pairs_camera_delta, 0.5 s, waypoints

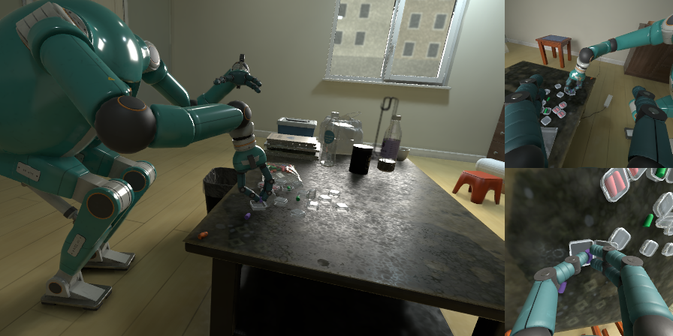R 20 78 788, 25 90 36, 94 -32 14, 2, tips 0 -10 145, 12 9 147, -12 9 147. L -51 -293 987, 0 51 -86, -99 -10 -6, 126, tips 0 75 145, 12 -74 147, -12 -74 147. Camera 337, 7 -95 -29

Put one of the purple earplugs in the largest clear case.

R: position x=+1 y=+4 z=+1 rotation rx=+0.1 ry=-0.1 rz=-0.1 grip=+11 thumb thumb_x=+0 thumb_y=-7 thumb_z=+0 index index_x=+0 index_y=+6 index_z=+0 middle middle_x=+0 middle_y=+6 middle_z=+0
